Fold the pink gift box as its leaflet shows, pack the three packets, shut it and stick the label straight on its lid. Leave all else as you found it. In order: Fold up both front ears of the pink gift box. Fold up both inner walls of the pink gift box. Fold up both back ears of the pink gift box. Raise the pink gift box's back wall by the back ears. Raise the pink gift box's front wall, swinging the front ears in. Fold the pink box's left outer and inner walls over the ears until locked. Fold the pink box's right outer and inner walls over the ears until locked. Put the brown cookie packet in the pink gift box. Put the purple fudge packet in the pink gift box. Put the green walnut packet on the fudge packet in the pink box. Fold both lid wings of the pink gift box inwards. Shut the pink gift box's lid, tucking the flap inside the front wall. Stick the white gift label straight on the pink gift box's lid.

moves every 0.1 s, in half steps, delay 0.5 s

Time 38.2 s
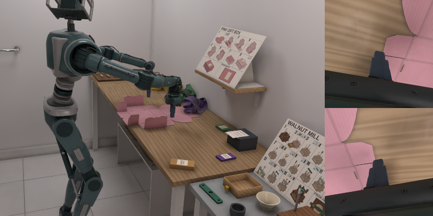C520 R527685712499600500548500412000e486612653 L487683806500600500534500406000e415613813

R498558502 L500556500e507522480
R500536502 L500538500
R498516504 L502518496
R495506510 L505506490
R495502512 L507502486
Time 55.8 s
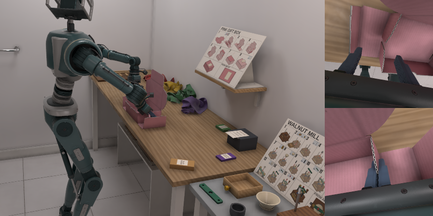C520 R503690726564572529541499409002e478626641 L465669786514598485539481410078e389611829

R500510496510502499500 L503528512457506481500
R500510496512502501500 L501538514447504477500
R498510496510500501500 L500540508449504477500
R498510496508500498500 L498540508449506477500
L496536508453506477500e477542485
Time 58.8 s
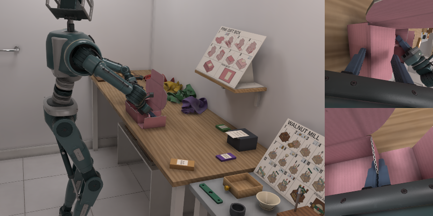C520 R503690726564571529541500409002e478626641 L474672776549564441508429430050e377621828

L502510496532490500500
L504514496534488500500
L504516496536486500497
L506518498540484500500
L508520498542480503496
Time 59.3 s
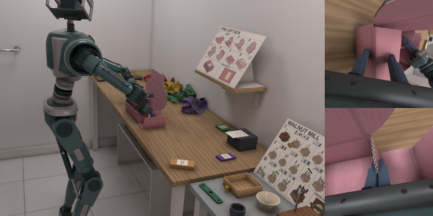C520 R503690726564571529541500409002e478626641 L474676777552571454511440420040e378619828

R500510498 L508526500548476503500
L508528502550472501489
L506526506542476501500e546532461
L503524510528482500490
L501526512514492499484
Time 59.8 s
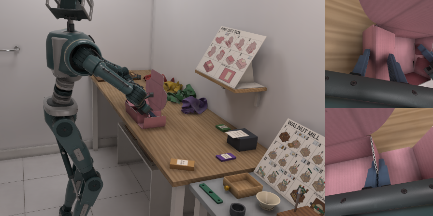C520 R503690726564572528541499409002e478626641 L476679777556581484522467408036e384623825

L497530512504498498490
L498526508500500500492
L500524506500500502493
L500518504500500504494
L500518502498500504495
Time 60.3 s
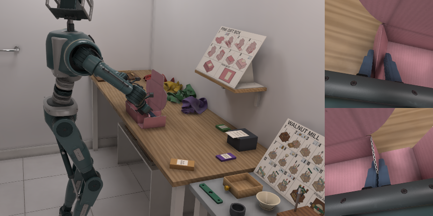C520 R503690726564572528541499409002e478626641 L477683779556579525541499409019e393631817

L500516502498500504495
hold
hold
hold
hold
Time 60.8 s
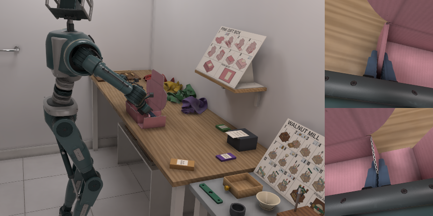C520 R503690726564572528541499409002e478626641 L476685780557578526542500409009e392631817

hold
hold
hold
L498526504496500502507
L496536506
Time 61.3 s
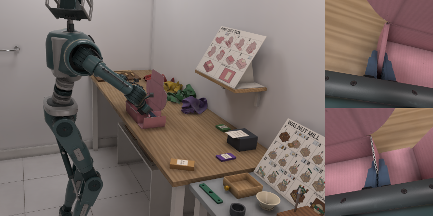C520 R503690726564571528541499409002e478626641 L476685780557578527542501409008e392631817

L494544508498502504507
L490548507498500506507
L489544509
L487548511
L487546511
